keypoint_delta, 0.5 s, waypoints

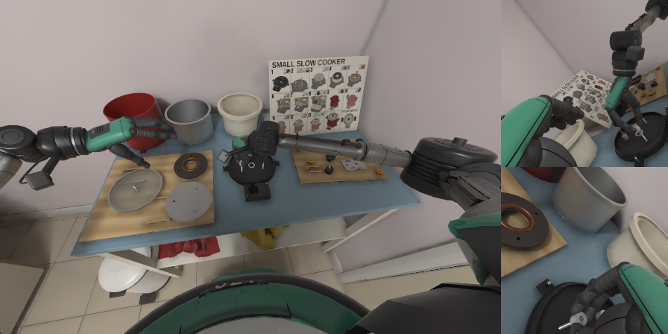R -26 447 374, -2 100 4, -48 -4 88, 6, tips 16 36 124, 24 57 125, 7 58 125, -10 42 56, -22 41 51. L -242 322 309, 52 81 28, -71 59 -38, 96, tips 15 12 123, 21 -106 124, 4 -106 125, -13 -107 122, -28 -104 102. Base. Head -9 48. Camera 514, 1 79 62, 100 -1 0

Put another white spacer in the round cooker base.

R500508499496499508502499497t502513495i498492497m500494497r500500501l500500500 L500500500 B500500500
